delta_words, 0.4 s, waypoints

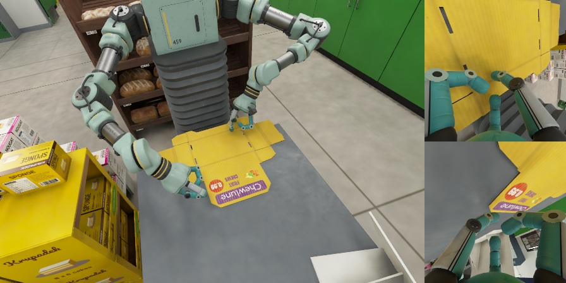R -91 594 335, 62 78 -7, 74 -56 37, 10, tips 0 0 146, 16 10 109, -16 9 109. L 20 618 646, -51 79 -36, -63 -62 -48, 9, tips 0 0 147, 16 -10 108, -16 -10 109. Base. Camera 640, -8 73 68, 99 10 0

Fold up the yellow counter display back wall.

R left 5 down 30 near 20 tipaway 12 cw 11 tipright 4 open 1t500501500i500500500m500500500 L right 0 open 1t500500499i500501500m500500501 B500500500
